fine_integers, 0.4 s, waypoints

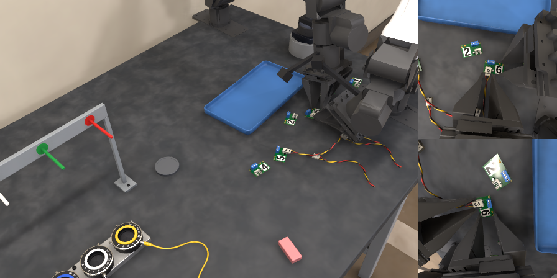R 195 187 15, 4 24 -97, 5 -97 -24, 24. L 222 214 23, 2 -51 -86, -100 -4 0, 18. Camera 871 606 652, -45 -56 -69, -74 67 -5
19522,18727,1543,-28963,-625,-649,2377,22202,21383,2299,19678,-18828,5366,1770

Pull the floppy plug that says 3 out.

19518,18727,1530,-28953,-552,-638,1377,22170,21376,2283,19676,-18822,5359,0
